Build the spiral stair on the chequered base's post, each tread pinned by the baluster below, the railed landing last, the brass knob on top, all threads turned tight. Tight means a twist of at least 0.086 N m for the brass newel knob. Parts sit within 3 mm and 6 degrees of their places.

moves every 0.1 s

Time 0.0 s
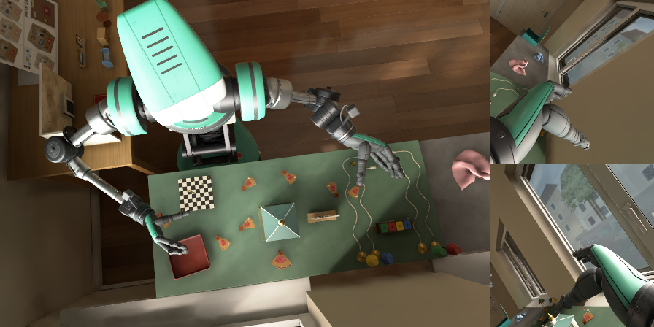C580 R446724232600504503504457410096t515488623i521606624m504606625r487607622l472604602e332741302 L584680269518507402403488481096t515512623i521394624m504394625r487393622l472396602e571748351

hold
B499502501
B498508504
B496517508
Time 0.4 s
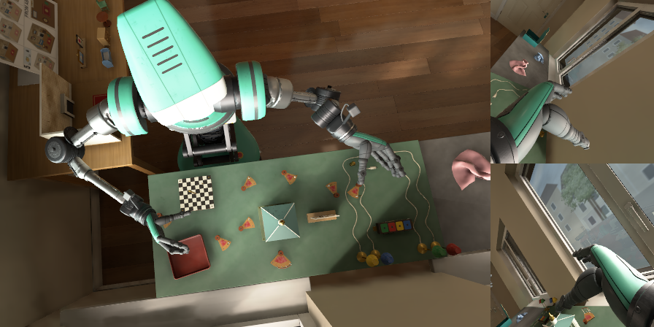C580 R447724232600503503504457410096t515488623i521606624m504606625r487607622l472604602e333741302 L585680270519507402403489481096t515512623i521394624m504394625r487393622l472396602e572748352

B493526512
B490534516
B489540520
B488545522
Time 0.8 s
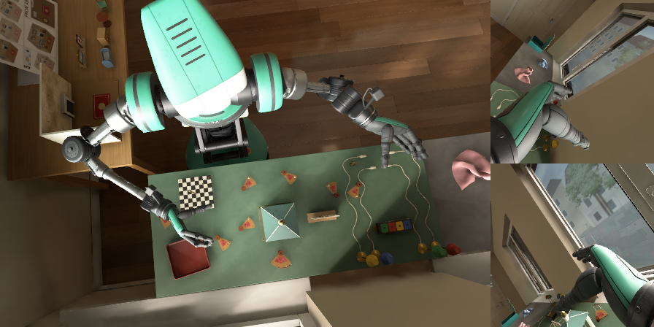C580 R465724238600504507508457410096t515488623i521606624m504606625r487607622l472604602e347741303 L601680282523507403404489476096t515512623i521394624m504394625r487393622l472396602e584748362

B486548524
B485551524
B485551525
B486551525
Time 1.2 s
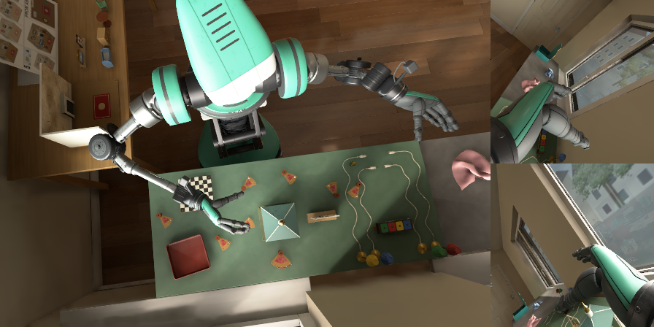C580 R496724249599504515515457411096t515488623i521606624m504606625r487607622l472604602e370741305 L628680304530507405406488469096t515512623i521394624m504394625r487393622l472396602e603748380

B486548524
B487545522
B489539519
B491533516
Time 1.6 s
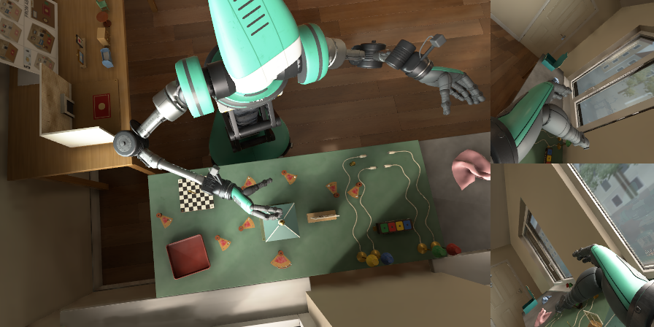C580 R520724260598504521521456412096t515488623i521606624m504606625r487607622l472604602e392741308 L648681323536506407408488463096t515512623i521394624m504394625r487393622l472396602e619748398

R498500499 L498499499 B493525512
B495517508
hold
hold
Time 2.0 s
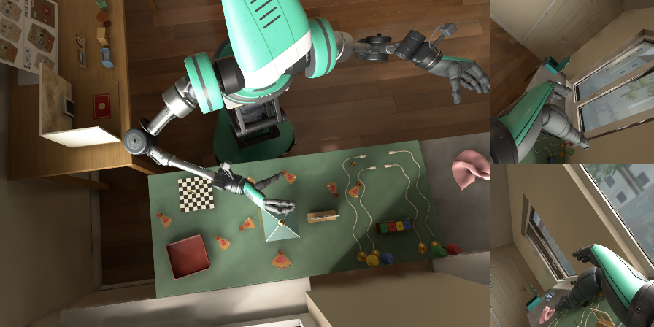C580 R528724264597504523522457413096t515488623i521606624m504606625r487607622l472604602e400741309 L655681329538506408408488462096t515512623i521394624m504394625r487393622l472396602e625748405

hold
hold
hold
hold
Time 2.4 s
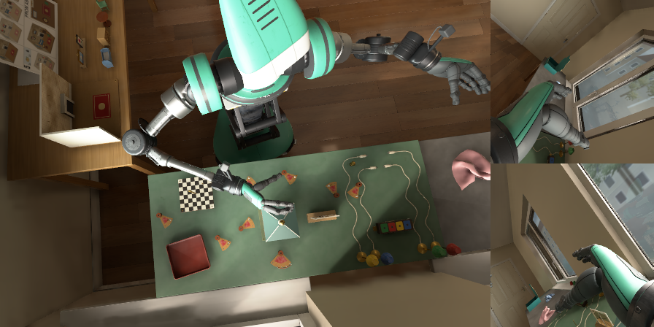C580 R526724263597504523522457413096t515488623i521606624m504606625r487607622l472604602e400741309 L654680328538507408408489462096t515512623i521394624m504394625r487393622l472396602e624748405

hold
hold
hold
hold
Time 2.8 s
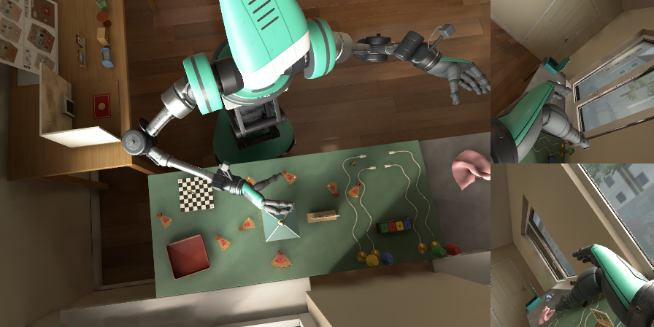C580 R526724264597504523522457413096t515488623i521606624m504606625r487607622l472604602e400741309 L654680328538507408408488462096t515512623i521394624m504394625r487393622l472396602e624748405

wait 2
Ri498500500m500487500r500495501
Ri496500500m500461491r500472499l501485506
Ri495500500m501444468r501440477l505454502
Rm502455454r502442452l507437477
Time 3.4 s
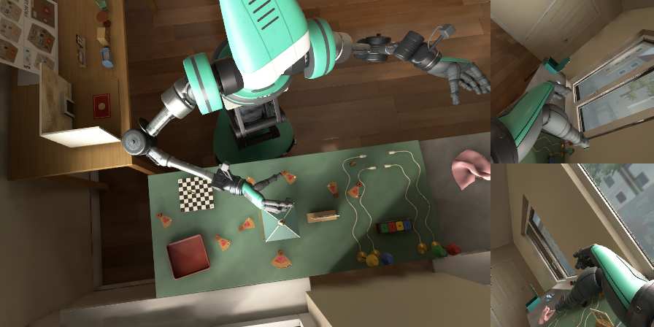C580 R526724264597504523522457413088t515488623i518605624m504577621r487587622l473595607e400741309 L654680328538507408408488462096t515512623i521394624m504394625r487393622l472396602e624748405

Ri498500500m502478461r505468448l506454454
Rr502494469l504483458
Rr500500490l501499481
Rm500500498r500500498l500502495
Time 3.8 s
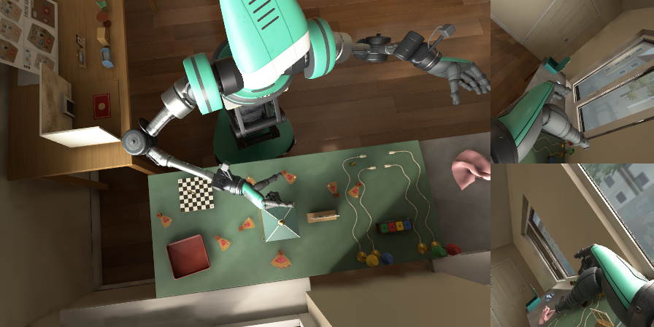C580 R526724264597504523522457413071t515488623i515605624m506543575r490540568l478538562e400741309 L654680328538507408408488462096t515512623i521394624m504394625r487393622l472396602e624748405

Rr500500498l501500498
R500499500502500499500
R500499501506499497500l500500498
R499498502512497494500
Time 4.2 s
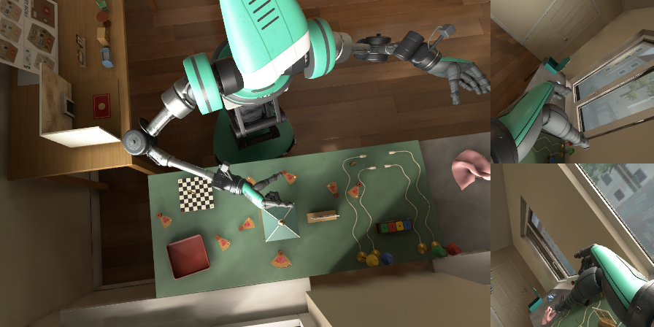C580 R526723264597500524522461411072t515488623i515606624m506544575r490540566l479539560e400742310 L654680328538507408408488462096t515512623i521394624m504394625r487393622l472396602e624748405

R498498501518496491500
R497498500524496488500e502512505
R496498499529495485500
R493498497534495482500e502518509
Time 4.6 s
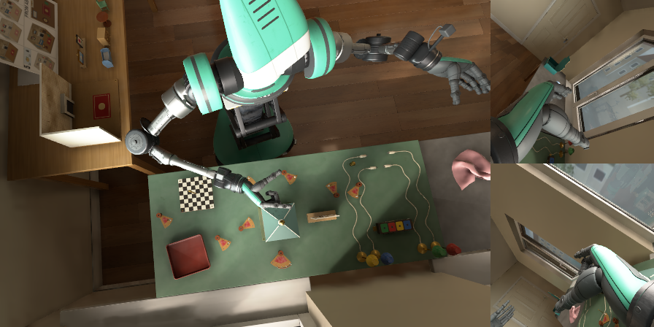C580 R525721264593473525524490403072t515488623i515606624m506544575r490540566l478539560e400745311 L654680328538507408408488462096t515512623i521394624m504394625r487393622l472396602e624748405

R490500495539494479500e502520511
R487504491544494476500e502522514
R483508486547494473500e502521516
R479514483551494471500e501521520
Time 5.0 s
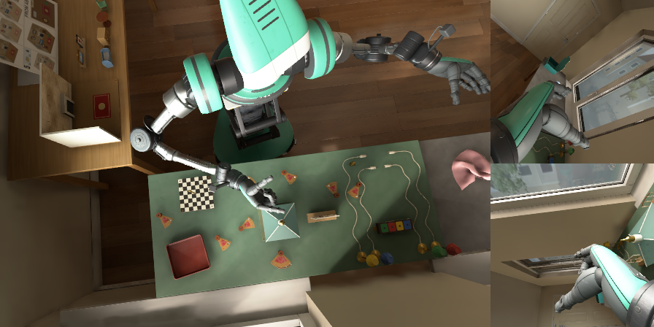C580 R518722258574433502537539416072t515488623i515606624m506544575r490540566l478539560e401754316 L654680328538507408408488462096t515512623i521394624m504394625r487393622l472396602e625748405

R476522481554494468500e500521524
R472530479557496465500e500521528
R468540480559498463500e499520532
R465549481560500460500e498517534
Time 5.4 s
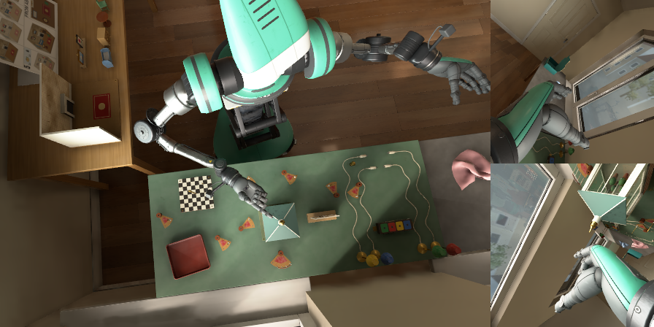C580 R505736248537426443569563464072t515488623i515606624m506544575r490540566l478539560e401762328 L654681328538507408408488462096t515512623i521394624m504394625r487393622l472396602e624748405

R464553482560503458500e498513531
R465554485559506456500e499510527
R468555489557508455500e499507523
R472554494555510454500e500505520
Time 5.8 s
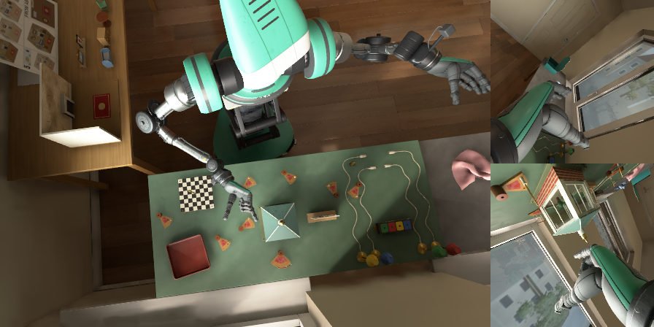C580 R491757241502474403595530494072t515488623i515606624m506544575r490540566l478539560e400766339 L654680328538507408408488462096t515512623i521394624m504394625r487393622l472396602e624748405

R476551501554512453500e500504518
R480548510553514453500e499503518
R485543516551515454500e499502518
R489536521548516455500e499501519
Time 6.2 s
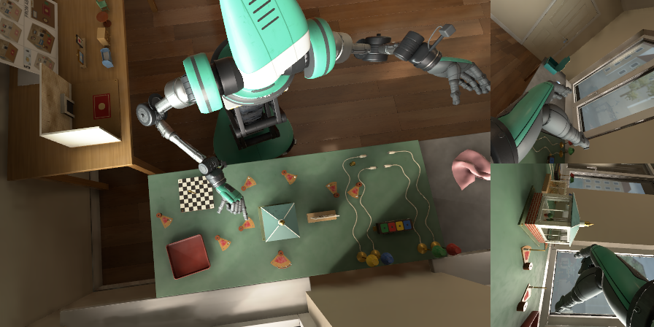C580 R481783246495558419590468472072t515488623i515606624m506544575r490540566l478539560e399767347 L654680328538507408408488462096t515512623i521394624m504394625r487393622l472396602e624748405

R492530524546517457500e499500519
R495524526544517460500e499499518
R497517526542517463500e499498517
R499511526539517466500e499498516
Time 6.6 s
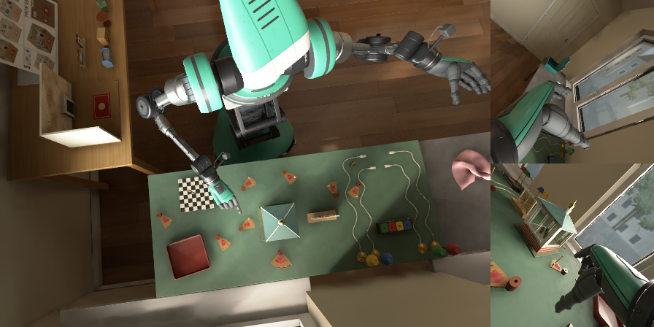C580 R481793258525590464554456428072t515488623i515606624m506544575r490540566l478539559e399767354 L654680328538507408408488462096t515512623i521394624m504394625r487393622l472396602e624748405

R500506524536516469500e498498515
R500503521532515472500e498497513
R500500518529513476500e498497512
R500498516525511480500e499497510
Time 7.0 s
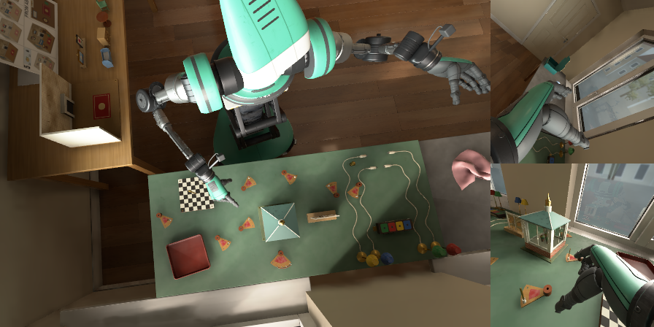C580 R482794268555583496524479405072t515488623i515606624m506544575r490540566l478539559e398766360 L654680328538507408408488462096t515512623i521394624m504394625r487393622l472396602e624748405

R500497513521509483500e499497508
R500497510517508486500e499497507
R499497507513506490500
R499498505509503493500
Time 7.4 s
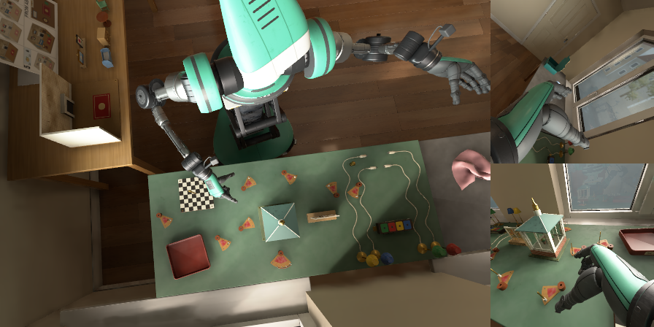C580 R482792272569572507512498401072t515488623i515606624m506544575r490540566l478539559e398764363 L654680328538507408408488462096t515512623i521394624m504394625r487393622l472396602e624748405

R500499503505502496500
hold
hold
hold
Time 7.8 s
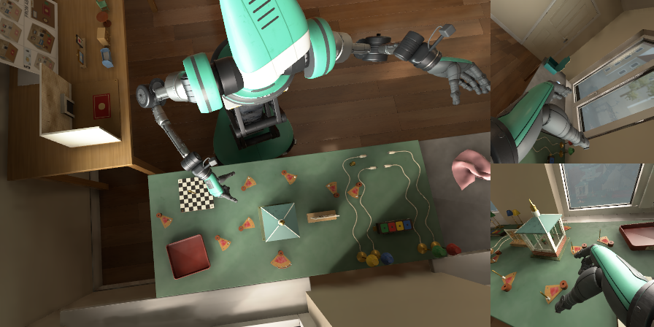C580 R483792273571570508511500401072t515488623i515606624m506544575r490540566l478539559e399765364 L654680328538507408408488462096t515512623i521394624m504394625r487393622l472396602e624748405

R500513499t500504501i500496501
R499526499499499501500t500510501i500491501
R499531500t500511501i500489501
R500526500t500513500i500487500
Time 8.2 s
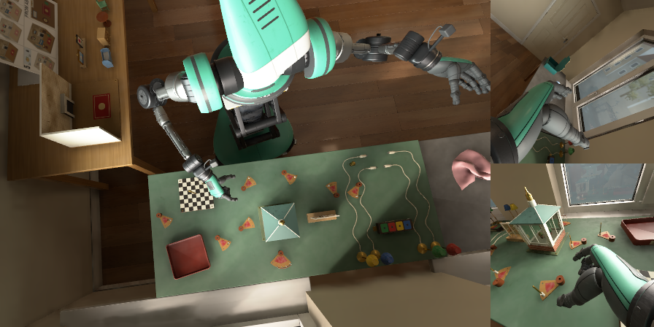C580 R482802272571570508512500401056t515498624i515595625m506544575r490540566l478539559e399765364 L654680328538507408408488462096t515512623i521394624m504394625r487393622l472396602e624748405

R500516500t500512500i500487500
Rt500512500i500494500
Rt500510500i500490500m500500499r500500499
Rt500502500i500497500m500500499r499500500
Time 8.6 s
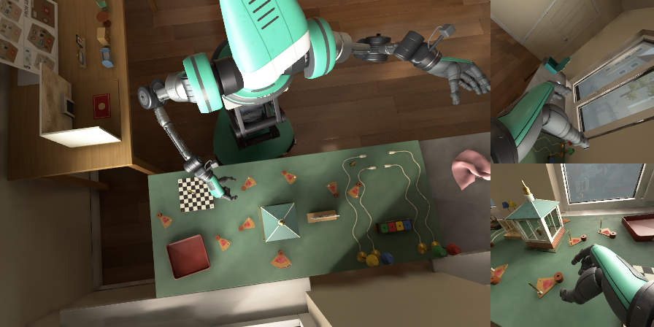C580 R482804272571570508512499401038t515511624i515584625m506544574r490540566l478539559e400766364 L654680328538507408408488462096t515512623i521394624m504394625r487393622l472396602e624748405

Rt500504500i500495500r499500500
R501500500t500511499i500490499m500500497r500500497l501500497
R505503501t500503500i500495500m500500501r500500501l501500500
R510506501t500503500i500496500
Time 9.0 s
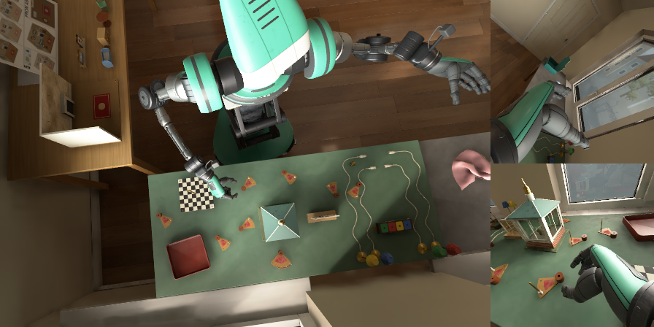C580 R484805273571570508511500401026t515518624i515575625m506544573r490540565l479539559e400767364 L654680328538507408408488462096t515512623i521394624m504394625r487393622l472396602e624748405

R514509501t500502501i500497501m500500502r500500502
R515509500t500503500
R513509501t500504500i500496500
R511508501t500505500i500494500
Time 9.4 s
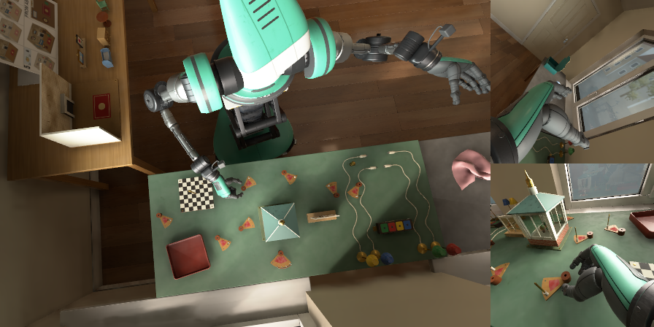C580 R489808273570570508511500401022t515521624i516571626m506544574r490540566l479539559e404771364 L654680328538507408408488462096t515512623i521394624m504394625r487393622l472396602e624748405

R507506501
R504504500t500505500i500495500
R502502500t500505500i500494500
R501501500t500505500i500494500
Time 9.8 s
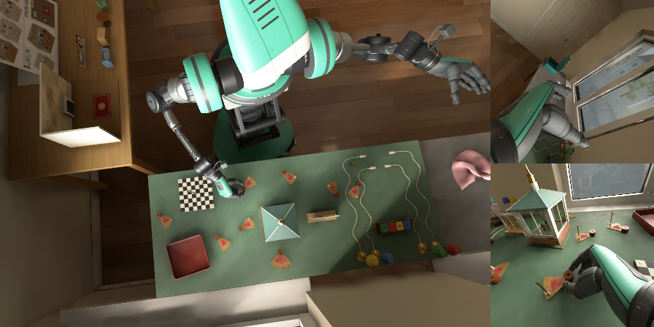C580 R491811273570571508511500401011t515527625i516564626m506544574r490540566l479539559e406773363 L654680328538507408408488462096t515512623i521394624m504394625r487393622l472396602e624748405

Rt500505500i500494500
Rt499505500i500494500
Rt500504499i501495499
Rt501510497i502489496m500500497r500500498l500500498
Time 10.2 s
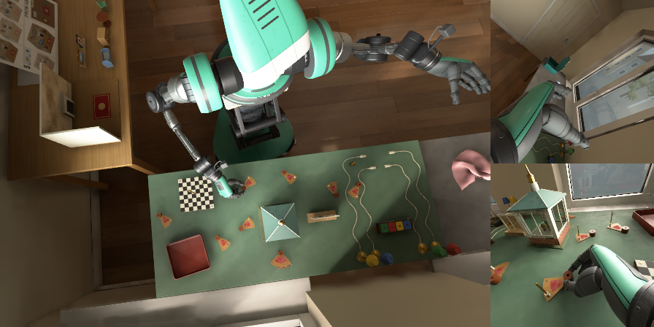C580 R491811273570571508511500401008t515529625i516561626m506544574r490540566l479539559e406773363 L654680328538507408408488462096t515512623i521394624m504394625r487393622l472396602e624748405

Rt502517494i503483493r500500497
Rt501518494m500500497r500500497l501500497
Rt502519494i503483494m500500497r500500497
Rm500500497r500500497l501501497
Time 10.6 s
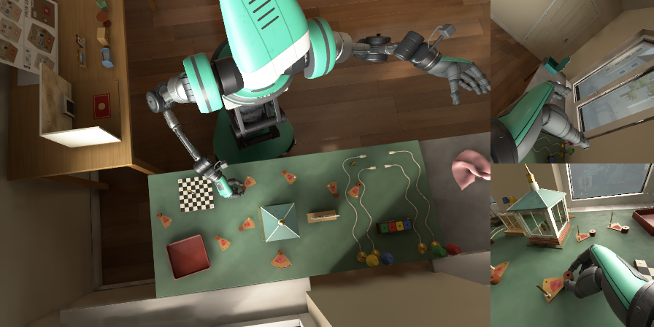C580 R491811273570571508511500401006t515530624i517560626m506544570r490540562l479539556e406773363 L654680328538507408408488462096t515512623i521394624m504394625r487393622l472396602e624748405

R500497500m500500497r500500497
R499486499i501482493m500500497r500500497l500500498
R497473497500499500500t502517495m500500497r500501497l500500498
R492461493500498500500
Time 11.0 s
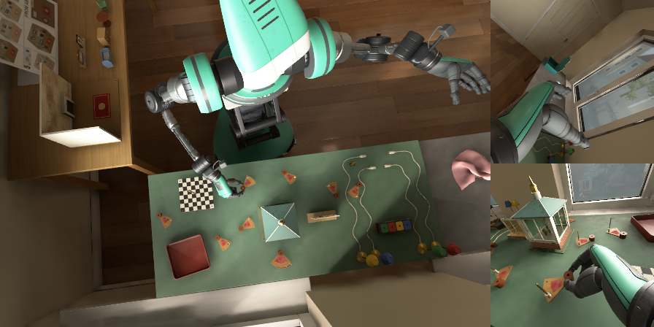C580 R490803272570571508512500401007t515530624i516560626m506544566r490540559l479540553e405772363 L654680328538507408408488462096t515512623i521394624m504394625r487393622l472396602e624748405

R488454488500497500500m500500497r500501498l500501498
R484449484500496500500
R482447482500495500500
R482446481500495500500m500501498r500501499l500501499
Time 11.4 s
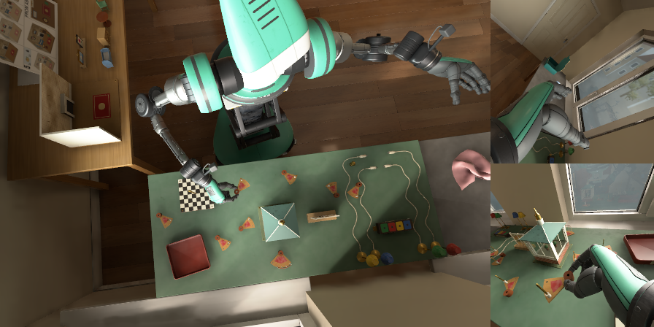C580 R483783266570571512518499402007t515530624i516560626m507544564r490541557l478541552e398765354 L654680328538507408408488462096t515512623i521394624m504394625r487393622l472396602e624748405

R481447481501495500500
R476451480501494500500
R468458479500493500500t503518494r499501499
R457474482500491500500
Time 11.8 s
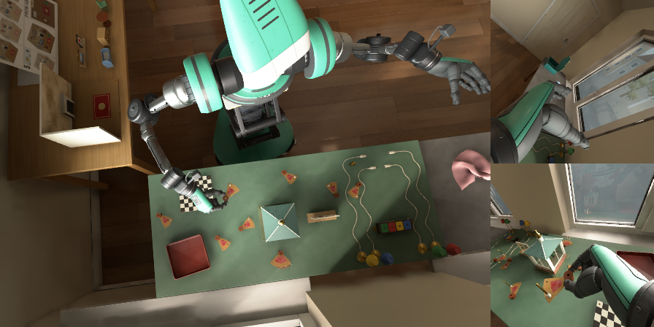C580 R472764258568571518527500404007t515530624i516560626m507545562r490542556l478541551e394759344 L654680328538507408408488462096t515512623i521394624m504394625r487393622l472396602e624748405

R448490488500488500500
R444498500501487500500
R445500512501488501500
R451502520500490501500
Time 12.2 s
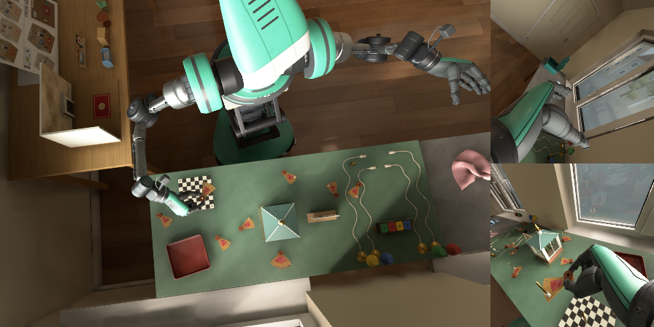C580 R450762260564571530542500409007t516530624i515560626m507545562r490542556l478541551e394759344 L654680328538507408408489462096t515512623i521394624m504394625r487393622l472396602e624748405

R458504521500492501500
R468508517501494501500
R478511512501495501500
R489509507
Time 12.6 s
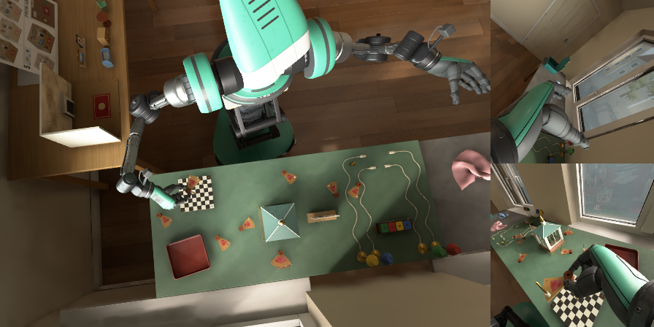C580 R438765266561572535550500413007t516530624i515560626m507545562r490542556l478541551e394761348 L654680328538507408408488462096t515512623i521394624m504394625r487393622l472396602e624748405

hold
hold
hold
R500501500500499499500
R500504500499499498500
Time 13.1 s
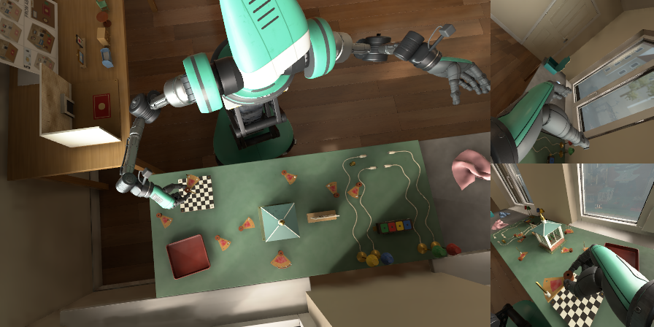C580 R438766267561571535550500413007t516531624i515560626m507545562r490542556l478541551e395761349 L654680328538507408408488462096t515512623i521394624m504394625r487393622l472396602e624748405

R500506499499498497500
R500506499499499498500
R500505500
R500505501
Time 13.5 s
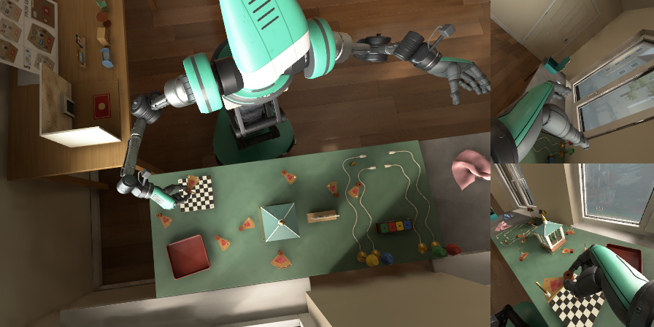C580 R438768266562570535551497414007t516531624i515560626m507545562r490542556l478541551e395762349 L654680328538507408408488462096t515512623i521394624m504394625r487393622l472396602e624748405

R500505501
R500505500
R500504500
R500503500
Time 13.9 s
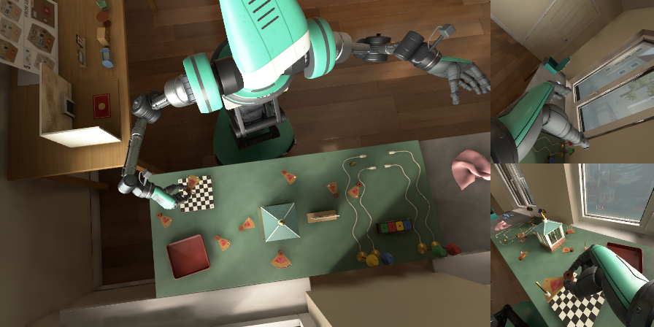C580 R438770266562570535551497414007t516531624i515560626m507545562r490542556l478541551e396763350 L654680328538507408408488462096t515512623i521394624m504394625r487393622l472396602e624748405

Rt501517495r500501500
hold
hold
R500506500500499500500
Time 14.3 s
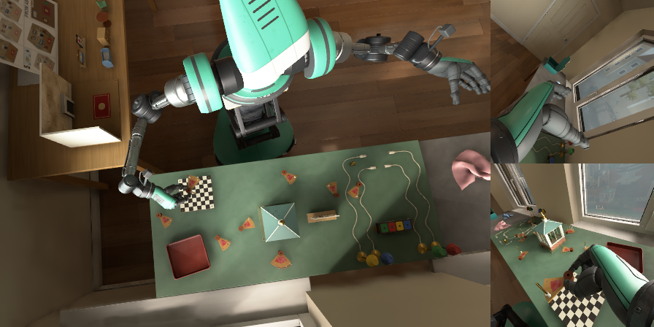C580 R438770266562570535551497414007t515530624i516560626m507545562r490543556l478541551e396763350 L654680328538507408408488462096t515512623i521394624m504394625r487393622l472396602e624748405

R500512500499499501500
R500520500
R500524500
R500528500
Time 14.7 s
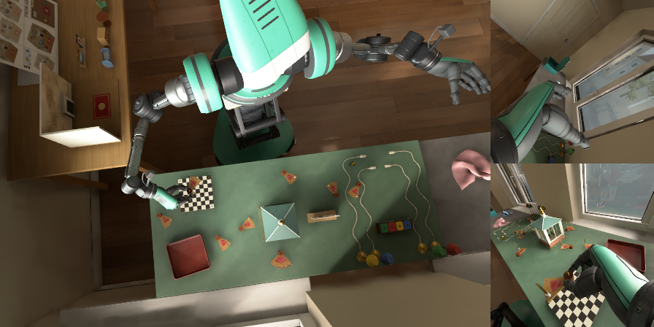C580 R438776266561571535552497415007t515530624i516560626m507545562r490543556l478541551e397764351 L654680328538507408408488462096t515512623i521394624m504394625r487393622l472396602e624748405

R500530500
R500530500e503504503
R499527500
R499522500
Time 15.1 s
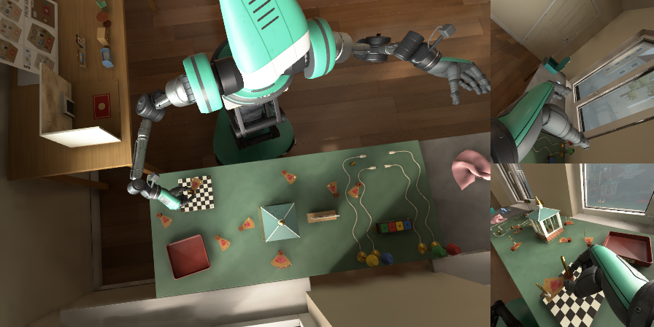C580 R438790266561571535552497415007t515530624i516560626m507545562r490543556l478541551e399766352 L654680328538507408408488462096t515512623i521394624m504394625r487393622l472396602e624748405

R500516500
R500509500
hold
hold
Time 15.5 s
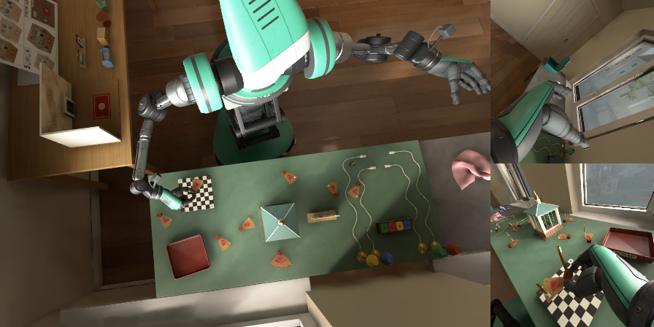C580 R438794266561571535552497415007t515530624i516560626m507545562r490543556l478541551e400768352 L654680328538507408408488462096t515512623i521394624m504394625r487393622l472396602e624748405

hold
R500501500
R500503500500501500500
R499505500
R499505501500501500500
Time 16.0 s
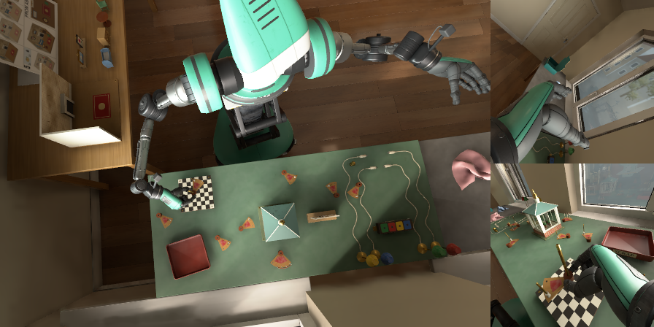C580 R438796266562571534551497414007t515530624i516560626m507545562r490543556l478541551e400768353 L654680328538507408408488462096t515512623i521394624m504394625r487393622l472396602e624748405

R500506500
R500506500
R500506500
R500505500
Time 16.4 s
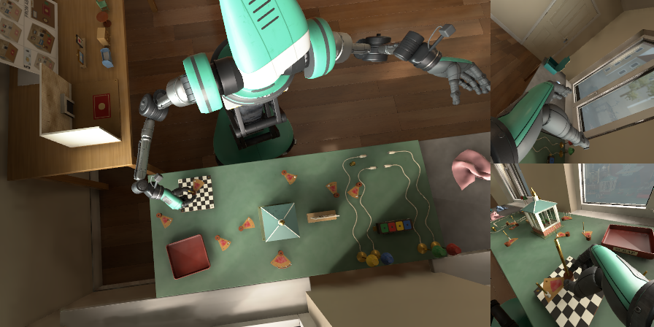C580 R438798266562571534551497414007t515530624i516560626m507545562r490543556l478541551e401769353 L654680328538507408408488462096t515512623i521394624m504394625r487393622l472396602e624748405

R500505500
R500505500
R500505500
R500506500
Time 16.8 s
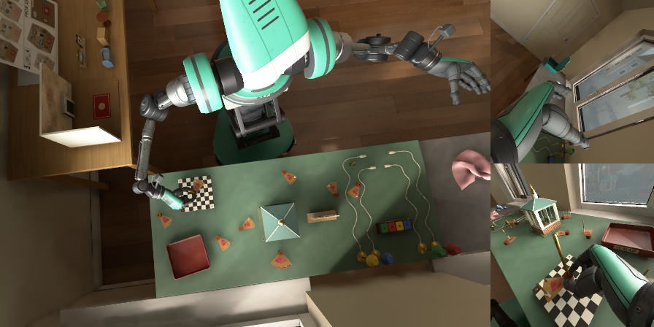C580 R438800266562571534551497414007t515530624i516560626m507545562r490543556l478541551e401769353 L654680328538507408408488462096t515512623i521394624m504394625r487393622l472396602e624748405

R500506500
R500505500
R500505500
R500505500
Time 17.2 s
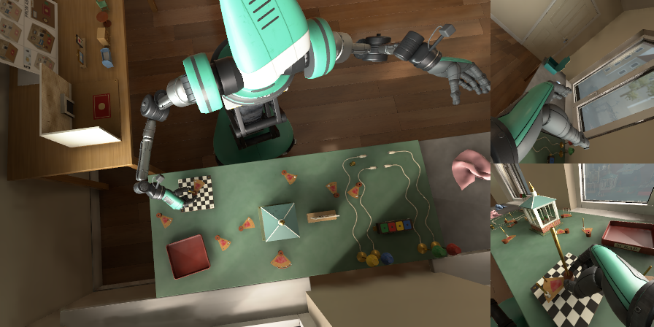C580 R438803266562571534551497414007t515530624i516560626m507545562r490543556l478541551e402770353 L654680328538507408408488462096t515512623i521394624m504394625r487393622l472396602e624748405

R500506500
R500506500
R500506500
R500505500
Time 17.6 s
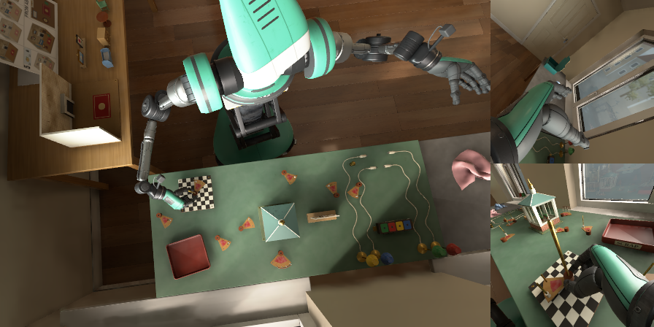C580 R438805266562571534551497414007t515530624i516560626m507545562r490543556l478541551e402770353 L654680328538507408408488462096t515512623i521394624m504394625r487393622l472396602e624748405

R500505500
R499505500
R499504500
R500502500
